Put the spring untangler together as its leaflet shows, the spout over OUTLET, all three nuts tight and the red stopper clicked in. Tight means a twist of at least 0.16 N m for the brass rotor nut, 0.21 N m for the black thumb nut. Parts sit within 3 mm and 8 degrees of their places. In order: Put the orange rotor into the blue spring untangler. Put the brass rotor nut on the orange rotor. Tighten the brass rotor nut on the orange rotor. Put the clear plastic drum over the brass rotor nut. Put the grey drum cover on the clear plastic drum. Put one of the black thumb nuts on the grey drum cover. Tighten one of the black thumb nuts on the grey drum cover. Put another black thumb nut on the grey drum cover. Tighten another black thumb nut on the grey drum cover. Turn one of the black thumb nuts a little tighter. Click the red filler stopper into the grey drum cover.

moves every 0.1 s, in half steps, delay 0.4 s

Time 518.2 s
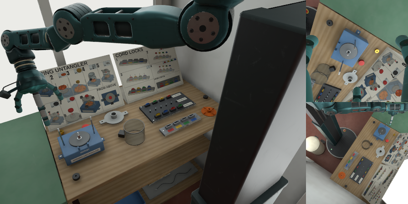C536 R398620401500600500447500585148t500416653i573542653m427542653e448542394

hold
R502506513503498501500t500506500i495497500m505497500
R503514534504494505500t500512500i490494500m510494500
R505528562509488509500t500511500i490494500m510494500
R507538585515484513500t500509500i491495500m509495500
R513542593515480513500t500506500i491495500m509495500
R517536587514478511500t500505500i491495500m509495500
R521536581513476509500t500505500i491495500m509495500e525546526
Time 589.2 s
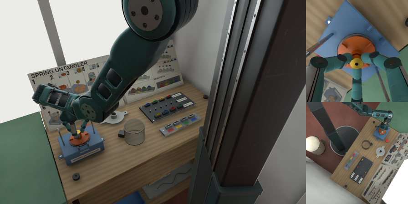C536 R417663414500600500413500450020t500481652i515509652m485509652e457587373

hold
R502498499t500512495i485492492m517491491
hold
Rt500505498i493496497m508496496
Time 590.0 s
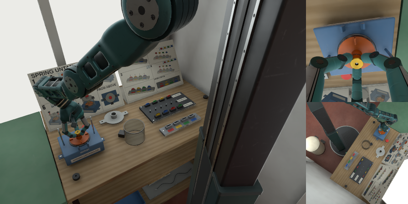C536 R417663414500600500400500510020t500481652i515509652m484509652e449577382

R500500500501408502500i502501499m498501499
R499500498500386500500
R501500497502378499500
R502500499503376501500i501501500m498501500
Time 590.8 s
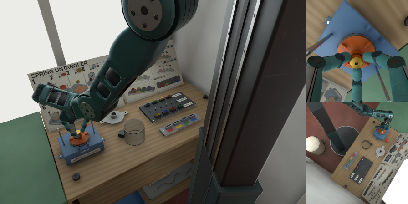C536 R417663414500600499442499418028t500478652i519511651m481511652e464593369

R500500500501390502500
R500500500501412502500
R499500503501452502500
R501500502499484503500t500499500
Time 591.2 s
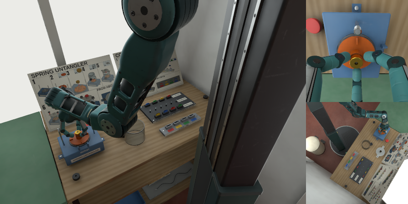C536 R417663414502600499525499403030t500477652i520512652m479512652e477600363

hold
hold
R499502498t500503500i496498500m503498500
R499502498500502500500m504498500
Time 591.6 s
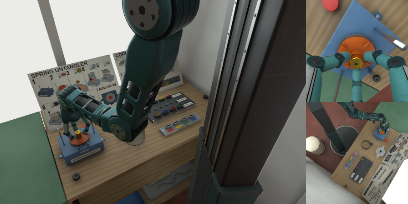C536 R417663414501600500562500421031t500477652i520512652m479512652e482601362

R500500500t500504500i496497500
R500500500500502500500t500504501i495497500m504498500
R500500500t500499500i500500499m504498500
R500500500500504500500t500502499i496498498m503498499
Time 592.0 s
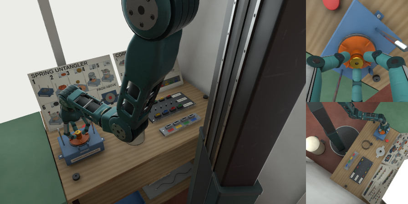C536 R417663414500600500562500421026t500478652i518510653m481511652e482601362

R500500500500512500500t500508496i489493494m510494495
R500500500500526500500t500511495i485491492m513493492
R500500500500556500500i487492493
R500500500500588500500
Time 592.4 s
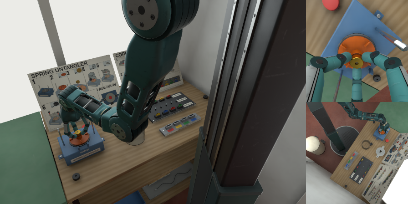C536 R417663414500600500560500420024t500479652i517510653m483510653e482601362

R500500500499608498500t500510496
R500500500499616498500t500511495i486491492m514492492
R500500500500620500500t500513494i484490491m516490491
R500498500500622500500i483490490m517490490
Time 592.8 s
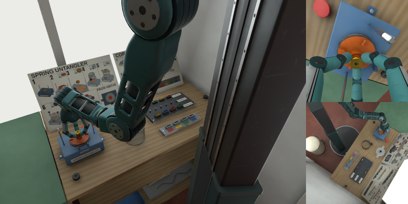C536 R417663414500600500526500403021t500481652i515509652m484509652e478600362

R500498500500622500500t500513494
R500500500499624498500i483490490
R500498500499624498500m517490490
R500498500499620498500
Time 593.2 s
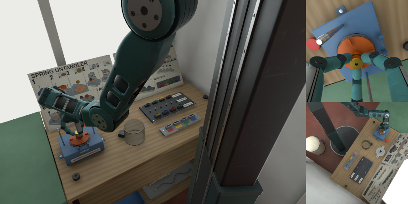C536 R417663414499600499444499417020t500481651i515509652m484509652e465593368

R503498501499586498500
R503498501500540500500
R502498499500510500500
Ri484490491m516490491
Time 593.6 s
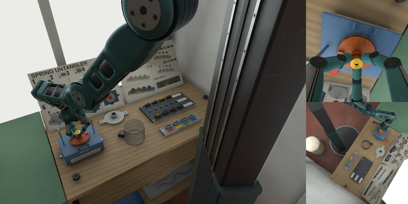C536 R417663414500600500400500492020t500481651i515509652m484509651e451580380

Rt500512494m516490491
Ri485491491m516490491
Rt500505498i493496497m507495497
R502498499500498500500t500499500i499500500m499500500
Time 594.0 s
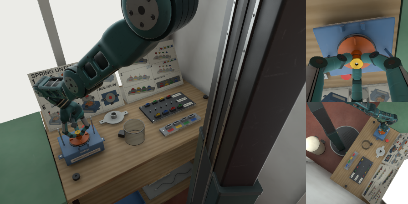C536 R417663414500600500400500510020t500481651i515509652m484509652e449576383

R502498499500490500500t500499500i501500500
R502500499500478500500t500498500i501501500m499501500
R500500500500450500500t500498499i501501499m499501499
R500500500500420500500t500498500i501501499m499501499
R500500500500404500500
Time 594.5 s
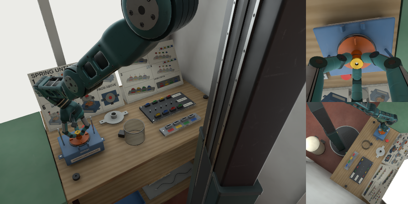C536 R417663414500600500400500509023t500480652i516509652m483510652e449577382

R500500500501398502500
R501500497501396502500t500501500
R502500499502398499500
R502500499502398499500t500499500i502501500m499501500
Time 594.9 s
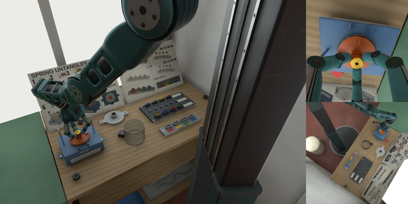C536 R417663414500600499406500467027t500478651i518510652m481511651e455585375

R500502500500398500500t500498501i502501501m498501501
R502502499500398500500i502501501
R502500499501400502500
R502500499501428502500t500499500
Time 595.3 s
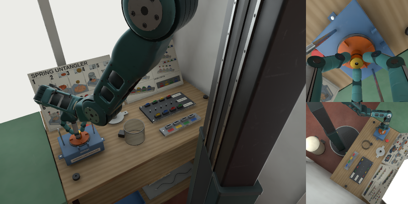C536 R417663414501600499453500411027t500478651i518511652m481511651e467595367

R501500502501468502500
Ri501500500
R500500500500500500500
hold
